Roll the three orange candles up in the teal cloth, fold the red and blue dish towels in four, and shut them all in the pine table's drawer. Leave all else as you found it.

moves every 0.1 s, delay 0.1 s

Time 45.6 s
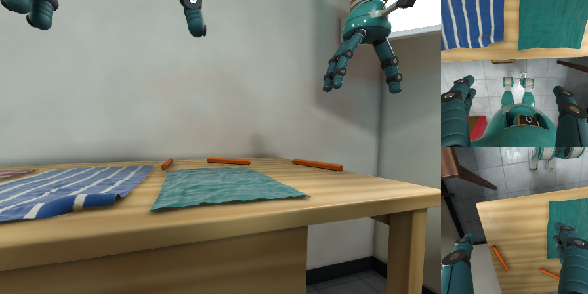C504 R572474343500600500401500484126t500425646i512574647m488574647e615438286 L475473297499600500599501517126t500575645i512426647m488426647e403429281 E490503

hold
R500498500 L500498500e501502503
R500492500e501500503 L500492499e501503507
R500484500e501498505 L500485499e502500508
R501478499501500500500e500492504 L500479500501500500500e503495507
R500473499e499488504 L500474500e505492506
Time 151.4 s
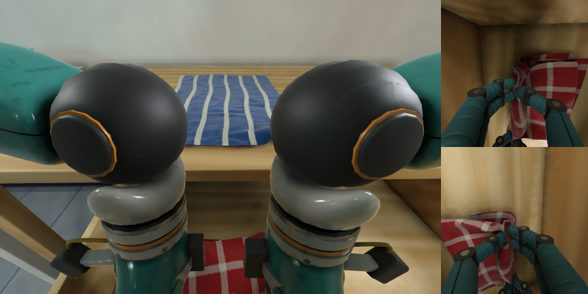C539 R516574258500596473500473404000t500480644i512496644m488497645e590506282 L485576258500596473499527596000t500510644i512494645m488496645e412504285 E500538

R500512490496500500500 L500513489497500500500
R500507494 L500508494
Rm500491495 L500503498499500500500
R500501500
hold
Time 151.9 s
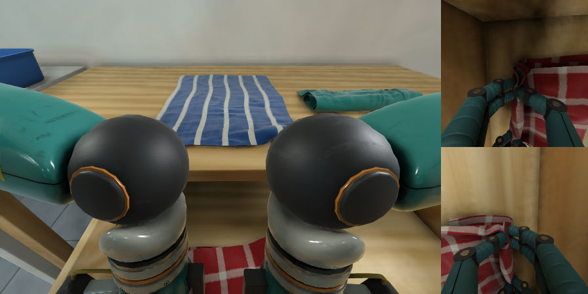C539 R516579254500595469500469405000t500480644i512496644m488497645e589511279 L485580254500595469499531595000t500510644i512494645m488496645e412509282 E500538

hold
R500499500i500492496m500492495 L501499500t500488495i500508497m500508496
R500498500t500508497i500501499m500500498 L500498500t500494497i500502498m500502498
Rt500501500i500516502m500516501 Lt500506501i500490501m500489501
Rt500495501i500523502m500523501 Lt500515501i500482501m500481501
Rt500492502i500526502m500526502 Lt500517502i500481502m500481502
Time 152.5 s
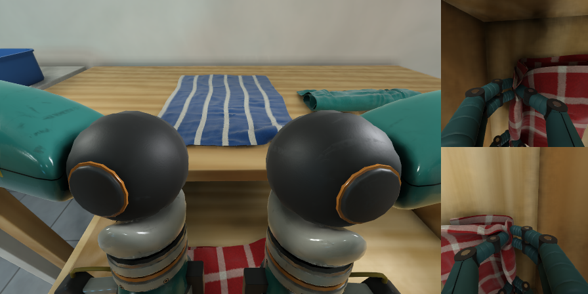C539 R516578254500595469500469405011t500480644i512509646m488509645e589511279 L485580254500595469499531595012t500516644i512486646m488487646e412509283 E500538

Ri500517501m500517501 Lt500511501i500488501m500488501
R500499500 L500499500i500495500
R500497500i500503500 L500497500t500501500i500499500
R500493500 L500492500
R500487501 L500486501501500500500
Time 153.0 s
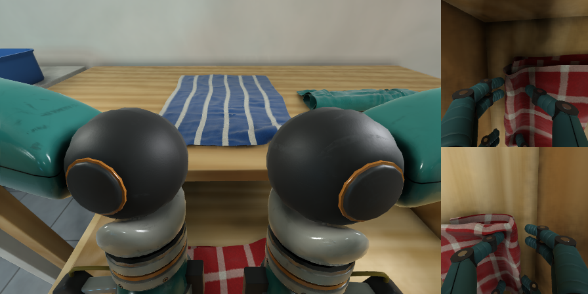C539 R516577254500595469500469405035t500474645i512525647m488525646e589510280 L485578254500595469499531595034t500526645i512475646m488475647e412508283 E500538

R500478507503500500500 L500478507503500500500e500486510
R500470515506500500500 L500469514506500500500e501479513
R500463525509499500500 L500460525510500500500
R500458534512499500500 L499454533513500501500
R500455538513500500500e500464518 L500451538513500501500
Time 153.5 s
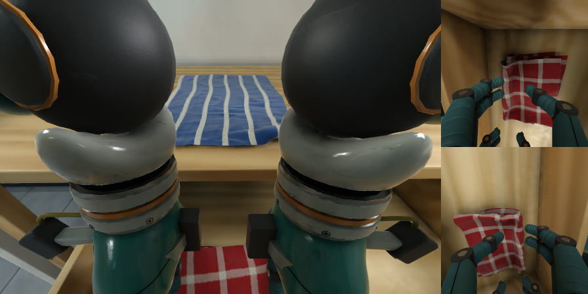C539 R516562263500598480501480402035t500474645i512525647m488526646e590503284 L485563263501598480499520598034t500526645i512475646m488475647e411499288 E500538

R500453541512500500500e501461517 L500451541512501500500
R501455544510500500500e503462513 L499454543510501500500
R503461547508500500500 L497459546507500501500
R506471553505500500500 L496469552505500500500
R510481558 L495479558
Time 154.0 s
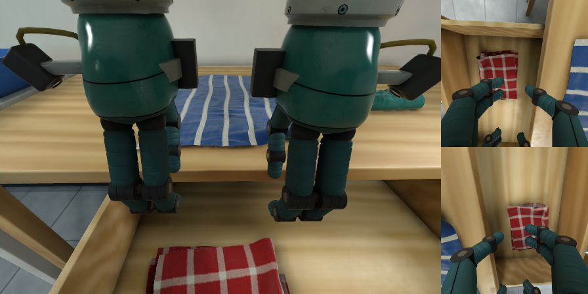C539 R517538290500600499501499400035t500474645i512525647m488526646e592481292 L484537290500600499500501600034t500526645i512475646m488475647e409477295 E500538

R513488562501500500500 L493487562501500500500
R514491564 L493490564
R515493564 L492492564
R515494564 L493492564
R515493565 L492492564501501500500
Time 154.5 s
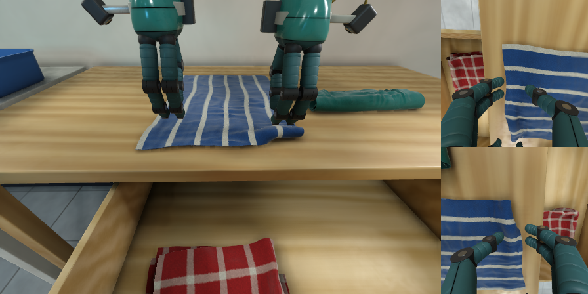C539 R525532324499600499501499400035t500474645i512525647m488526646e593475293 L480532324500600499499501600034t500526645i512475646m488475647e411472296 E500538

R514493564501501499500 L492492564
R514494562 L493493562
R513495557 L494494557
R510496543 L495495543
R506498528 L497497528
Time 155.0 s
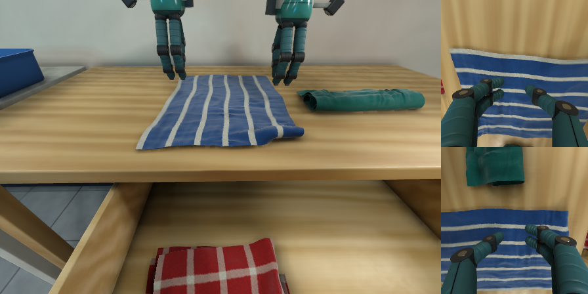C539 R532529353500600499500499400035t500474645i512525647m488526646e583472297 L477528353500600499500501600034t500526645i512475646m488475647e422469300 E500538

R503499513 L499499513
L500500504501500500500
R500500500
hold
R499502501 L500502500
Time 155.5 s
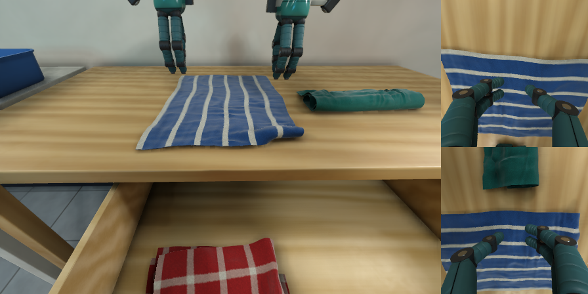C539 R533528358500600499500499400035t500474645i512525647m488526646e578471299 L476528358500600500500500600034t500526645i512475646m488475647e428468301 E500538

R499508504 L498510503
R499516508501501500500 L497519506500501500500
R499525512501502500500 L495530510
R500530514500502500500 L495536512500502499500
R500529510 L496534509
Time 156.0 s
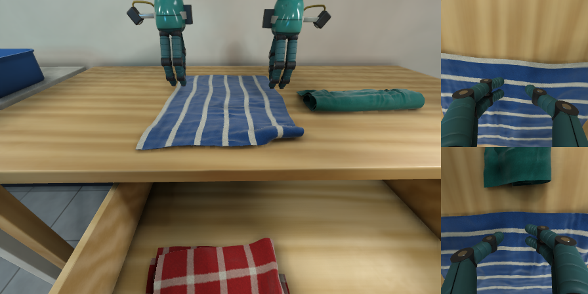C539 R533538363500600500498500400035t500474645i512525647m488526646e572475299 L474540362500600500502500600034t500526645i512475646m488475647e431474301 E500538

R499523505 L498526505501501500500
R499516502501500500500 L500517502
R500510500 L500510500
R500504500 L500504500
hold
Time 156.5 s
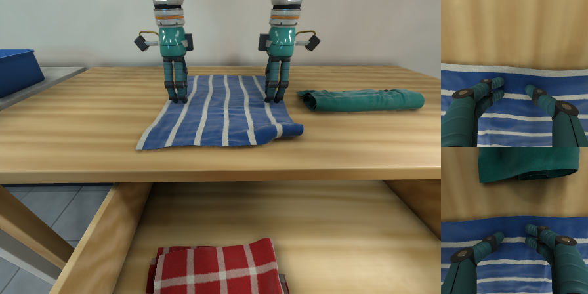C539 R533545364500600501498501400034t500474645i512525646m488525646e569479300 L474547363500600500503500600034t500526645i512475646m488475647e434478301 E500538

Rm500500501
hold
Rt500504500i500497501m500496500 Lt500496500i500503501m500504500
Rt500505500i500496500m500495500 L500503501t500495500
R500503501t500505500 Lt500495500i500504501m500505500
Rt500505500i500496500m500495500 Lt500495500i500504500m500505500
Rt500505500i500496500m500495500 Lt500495500i500504500m500505500
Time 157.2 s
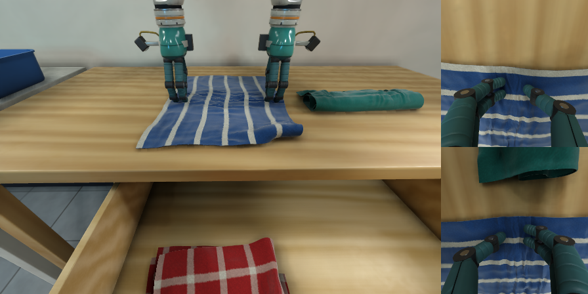C539 R533545365500600500498500400027t500477645i512522646m488522646e569479300 L474547363500600500503500600027t500522645i512478646m488479646e434478301 E500538

R500502500t500505500 L499502501t500495500i500504500m500505500
Rt500505500i500496500m500496500 Lt500495500i500504501m500505500
R501503500t500505500i500497501m500496500 Lt500495500m500505500
Rt500505500i500497501m500496500 L500503500t500494500i500504500m500505500
Rt500504500i500496500m500496500 Lt500494500i500505500m500505500
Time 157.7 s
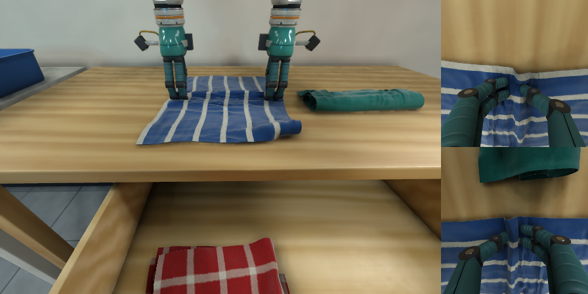C539 R533545365500600501498501400014t500485645i512517646m488515646e570479300 L474547363500600500503500600014t500515646i512482647m488486647e434478301 E500538

Rt500505500i500496500m500496500 Lt500494500i500505500m500505500
Rt500504500i500496500m500495500 Lt500494500m500505500
Rt500504500i500496500 Lt500493499i500505500m500506499
R500504500t500504500m500495500 Lt500493499i500505500m500506499
Rt500504500i500496500m500495500 Lt500494499i500501500m500506500
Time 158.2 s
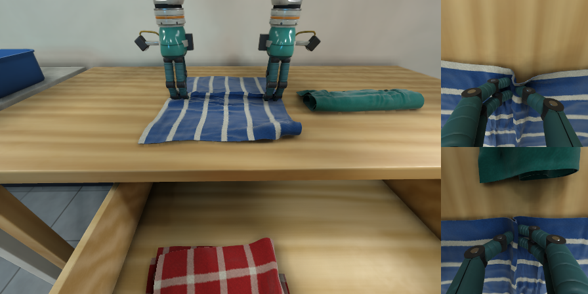C539 R533545365500600501498501400002t500492645i512511646m488510646e569479300 L474547363500600500503500600001t500508646i512486647m488493647e434478301 E500538

Rt500504500 Lt500495500
Rt500499500i500496500m500495500 Lt500499500m500506500
R501503500t500499500i500496501m500499500 Lt500495498i500504499m500504498
Ri500495500 Lt500490495i500509497m500508496
Ri500495500 Lt500485492i500512496m500511494
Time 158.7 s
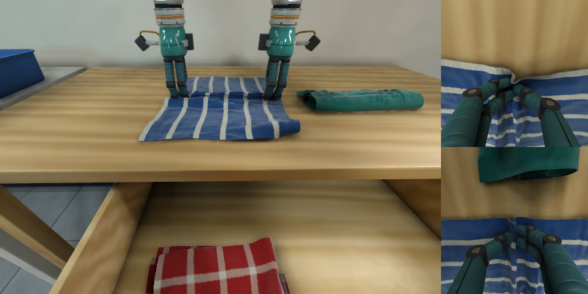C539 R532545364500600501498501400000t500491646i512507647m488508647e570478300 L474547363501600501503499600000t500506646i512486647m488495647e434478301 E500538

Ri500494500 Lt500485492
Rt500502499i500498499m500498499 Li500512496
Rt500507497i500495498m500494498
Rt500512494i500492495m500491496
Rt500515493i500489495m500489495
